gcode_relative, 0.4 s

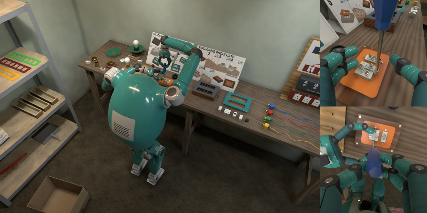R 449 58 1040, 2 1 -100, 29 -96 -1, 12, tips 0 -15 144, 12 17 146, -12 12 146. L 456 72 914, 38 -87 -33, -92 -39 -1, 50, tips 0 34 145, 12 -33 147, -12 -33 147. Base. Camera -874 -666 2171, 59 34 -73, 50 -87 0

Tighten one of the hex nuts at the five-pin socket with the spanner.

T1 G91 G1 X-0.3 Y-0.4 Z2.0 A0.1 B0.0 C-0.6 S0.0
T2 G91 G1 X0.0 Y0.0 Z0.0 A0.0 B0.0 C0.0 S50.5
